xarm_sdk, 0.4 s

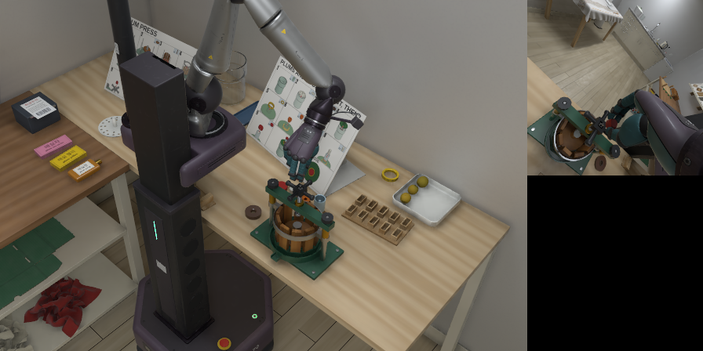R 101 -332 282, -6 9 -99, -98 -18 4, 13, tips 15 32 124, 24 59 126, 7 60 125, -10 43 56, -22 42 51. Base. Camera -848 -1060 1391, 54 49 -68, 68 -73 1
arm.set_servo_cartesian([101.0, -332.4, 281.6, 177.7, 5.4, -80.1])
arm.set_gripper_position(114)
arm.move_thumb(14.9, 31.5, 124.4)
arm.move_index(23.6, 58.8, 125.5)
arm.move_middle(6.7, 60.0, 125.5)
arm.move_ring(-10.1, 42.6, 55.9)
arm.move_little(-21.9, 41.8, 50.6)
base.move(0.0, 0.0, 0.0)

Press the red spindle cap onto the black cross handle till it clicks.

arm.set_servo_cartesian([97.0, -336.3, 268.9, 177.4, 5.2, -81.2])
arm.set_gripper_position(0)
arm.move_thumb(17.7, 54.5, 116.2)
arm.move_index(21.4, 47.4, 121.3)
arm.move_middle(6.0, 48.7, 120.3)
arm.move_ring(-10.2, 42.8, 55.8)
arm.move_little(-21.5, 41.9, 50.4)
base.move(0.1, 0.0, 0.0)
